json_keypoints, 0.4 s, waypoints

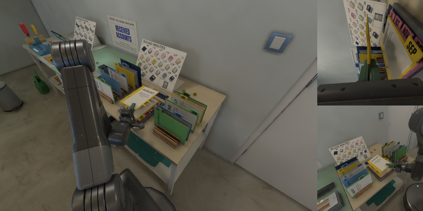R 400 -352 886, 59 -80 -7, -12 -1 -99, 3. Base. Head -44 45. Camera -110 -58 1463, 50 -49 -71, -70 -72 0
{"arm": {"points": [329.4, -255.4, 893.7, 401.9, -351.7, 897.5, 399.0, -352.0, 874.3]}, "base": [0.0, 0.0, 0.000], "head": [-0.773, 0.787]}

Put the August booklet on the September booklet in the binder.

{"arm": {"points": [330.3, -255.1, 854.6, 402.7, -351.4, 857.1, 400.2, -351.6, 836.9]}}
